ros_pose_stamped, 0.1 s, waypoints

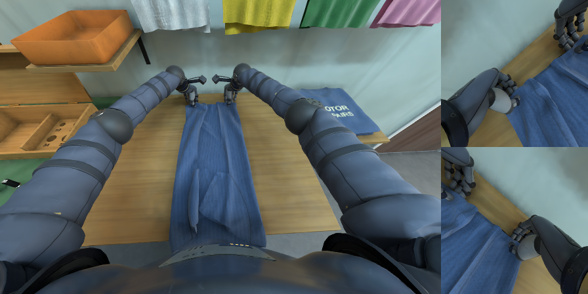R 759 -73 815, -11 7 -99, 98 15 -10, 8, tips 17 40 121, 20 61 124, 4 65 124, -12 65 121, -28 67 109. L 759 101 815, -10 -6 -99, -99 14 10, 9, tips 16 -40 120, 21 -62 123, 4 -66 123, -12 -65 122, -28 -67 109. Base. Head -3 54. Camera 122 -4 1317, 58 -3 -81, -5 -100 0
right_pose: {position: {x: 0.7593, y: -0.0733, z: 0.8153}, orientation: {x: -0.653, y: -0.755, z: 0.011, w: 0.063}}
right_gripper: {position: 0.0084}
right_thumb: {thumb_x: 0.0165, thumb_y: 0.0398, thumb_z: 0.1205}
right_index: {index_x: 0.0203, index_y: 0.0610, index_z: 0.1236}
right_middle: {middle_x: 0.0043, middle_y: 0.0655, middle_z: 0.1238}
right_ring: {ring_x: -0.0124, ring_y: 0.0645, ring_z: 0.1211}
right_little: {little_x: -0.0280, little_y: 0.0667, little_z: 0.1092}
left_pose: {position: {x: 0.7585, y: 0.1011, z: 0.8148}, orientation: {x: 0.654, y: -0.754, z: -0.011, w: 0.060}}
left_gripper: {position: 0.0089}
left_thumb: {thumb_x: 0.0159, thumb_y: -0.0398, thumb_z: 0.1202}
left_index: {index_x: 0.0211, index_y: -0.0618, index_z: 0.1234}
left_middle: {middle_x: 0.0040, middle_y: -0.0656, middle_z: 0.1234}
left_ring: {ring_x: -0.0123, ring_y: -0.0648, ring_z: 0.1216}
left_little: {little_x: -0.0277, little_y: -0.0667, little_z: 0.1090}
base: {forward: 0.0000, left: 0.0000, turn_left: 0.000}
head: {pan: -0.049, tilt: 0.951}

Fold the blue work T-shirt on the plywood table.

right_pose: {position: {x: 0.7588, y: -0.0733, z: 0.8147}, orientation: {x: -0.654, y: -0.754, z: 0.011, w: 0.064}}
right_gripper: {position: 0.0000}
right_thumb: {thumb_x: 0.0169, thumb_y: 0.0460, thumb_z: 0.1191}
right_index: {index_x: 0.0204, index_y: 0.0562, index_z: 0.1226}
right_middle: {middle_x: 0.0043, middle_y: 0.0615, middle_z: 0.1238}
right_ring: {ring_x: -0.0124, ring_y: 0.0615, ring_z: 0.1211}
right_little: {little_x: -0.0275, little_y: 0.0631, little_z: 0.1092}
left_pose: {position: {x: 0.7566, y: 0.1018, z: 0.8136}, orientation: {x: 0.656, y: -0.752, z: -0.008, w: 0.061}}
left_gripper: {position: 0.0000}
left_thumb: {thumb_x: 0.0163, thumb_y: -0.0446, thumb_z: 0.1187}
left_index: {index_x: 0.0206, index_y: -0.0583, index_z: 0.1229}
left_middle: {middle_x: 0.0040, middle_y: -0.0627, middle_z: 0.1235}
left_ring: {ring_x: -0.0123, ring_y: -0.0623, ring_z: 0.1216}
left_little: {little_x: -0.0277, little_y: -0.0643, little_z: 0.1090}
head: {pan: -0.048, tilt: 0.951}
